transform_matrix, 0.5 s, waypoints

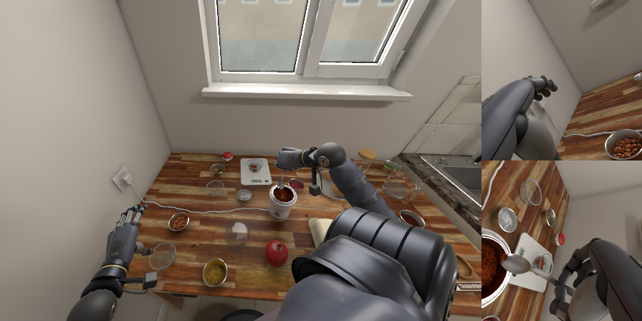R 389 -475 232, 33 -46 -82, 82 57 1, 0, tips 18 36 106, 19 54 108, 7 44 65, -10 42 58, -21 41 53. L 497 44 173, 54 -37 -76, -73 24 -64, 96, tips 15 23 117, 21 -117 117, 4 -117 118, -13 -118 115, -27 -112 97. Base. Head -37 41. Camera 118 -51 682, 60 -45 -66, -60 -80 0
right matrix: -0.467 0.819 0.333 0.389 0.675 0.574 -0.464 -0.475 -0.572 0.008 -0.821 0.232; gripper: 0.000; thumb: 0.018 0.036 0.106; index: 0.019 0.054 0.108; middle: 0.007 0.044 0.065; ring: -0.010 0.042 0.058; little: -0.021 0.041 0.053
left matrix: -0.420 -0.732 0.536 0.497 -0.897 0.244 -0.369 0.044 0.139 -0.636 -0.759 0.173; gripper: 0.096; thumb: 0.015 0.023 0.117; index: 0.021 -0.117 0.117; middle: 0.004 -0.117 0.118; ring: -0.013 -0.118 0.115; little: -0.027 -0.112 0.097
base: 0.000 0.000 0.000
head: -0.640 0.717

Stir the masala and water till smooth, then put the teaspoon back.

right matrix: -0.467 0.819 0.333 0.389 0.675 0.574 -0.464 -0.475 -0.571 0.008 -0.821 0.232; thumb: 0.019 0.040 0.104; index: 0.019 0.050 0.106; ring: -0.010 0.042 0.059
left little: -0.028 -0.114 0.095
